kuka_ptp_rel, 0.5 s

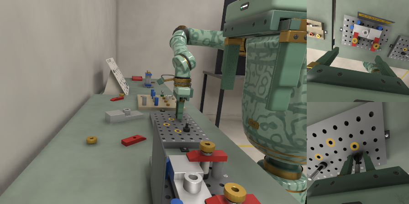R joints 107 33 -118 120 106 -78 113, 391 -131 25, 0 0 -100, -7 -100 0, 32. L joints 118 69 -93 113 148 -127 90, 420 343 224, -1 -1 -100, 0 -100 1, 110. Torso joints 311. Base. Camera 582 597 269, -11 -96 -25, -99 10 6

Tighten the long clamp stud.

R: PTP_REL {A1 -4.75, A2 1.80, A3 5.56, A4 -0.14, A5 0.33, A6 -5.62, A7 -58.49}
